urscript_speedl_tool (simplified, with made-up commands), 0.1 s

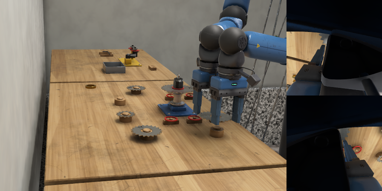R 210 365 1152, 0 100 1, -93 0 -37, 58. L 249 362 1051, 0 100 -2, 93 1 38, 60. Base. Camera 430, 1 27 96, 100 -3 0

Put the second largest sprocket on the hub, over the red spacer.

right: speedl(in_tool([0.000, 0.000, 0.000, 0.00, 0.00, 0.00]), a=5)
right: rq_move(99)
left: speedl(in_tool([0.000, 0.000, 0.000, 0.00, 0.00, 0.00]), a=5)
left: rq_move(99)
set_base([0.000, 0.000, 0.00])
